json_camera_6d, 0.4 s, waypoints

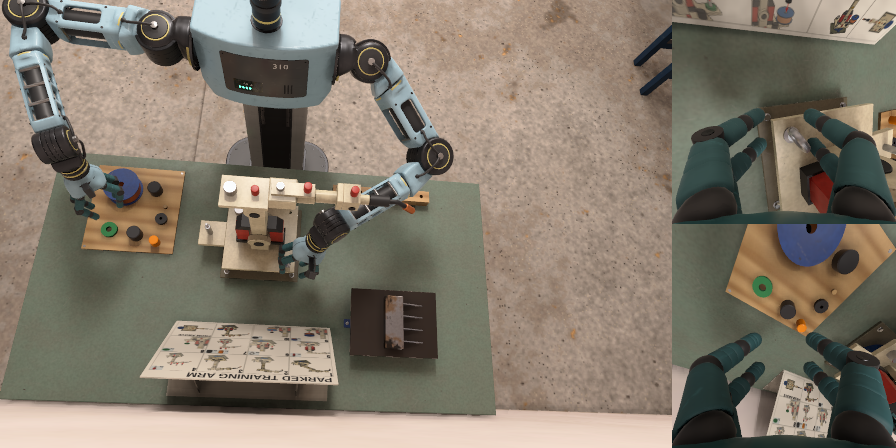R -575 -49 1159, 4 53 85, 84 -48 25, 45, tips 19 -31 131, 19 31 131, -19 30 131, -19 -30 131. L -116 115 1259, -48 50 72, -88 -27 -39, 39, tips 19 28 131, 19 -28 131, -19 -28 131, -19 35 132. Base. Camera 1325, 11 -33 -94
{"right": {"position": [-0.575, -0.049, 1.159], "rotation": [-0.538, -0.705, 0.463, 0.842, -0.476, 0.254], "gripper": 0.045, "thumb": [0.019, -0.031, 0.131], "index": [0.019, 0.031, 0.131], "middle": [-0.019, 0.030, 0.131], "ring": [-0.019, -0.030, 0.131]}, "left": {"position": [-0.116, 0.115, 1.259], "rotation": [-0.001, 0.823, -0.568, -0.877, -0.274, -0.395], "gripper": 0.039, "thumb": [0.019, 0.028, 0.131], "index": [0.019, -0.028, 0.131], "middle": [-0.019, -0.028, 0.131], "ring": [-0.019, 0.035, 0.132]}, "base": [0.000, 0.000, 0.000]}

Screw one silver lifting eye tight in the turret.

{"right": {"position": [-0.574, -0.049, 1.158], "rotation": [-0.551, -0.699, 0.456, 0.834, -0.488, 0.258], "gripper": 0.046, "thumb": [0.019, -0.031, 0.131], "index": [0.019, 0.030, 0.131], "middle": [-0.019, 0.031, 0.131], "ring": [-0.019, -0.031, 0.131]}, "left": {"position": [-0.103, 0.109, 1.258], "rotation": [-0.004, 0.823, -0.567, -0.877, -0.276, -0.394], "gripper": 0.039, "thumb": [0.019, 0.028, 0.130], "index": [0.019, -0.027, 0.131], "middle": [-0.019, -0.027, 0.131], "ring": [-0.019, 0.026, 0.131]}, "base": [0.000, 0.001, 0.000]}
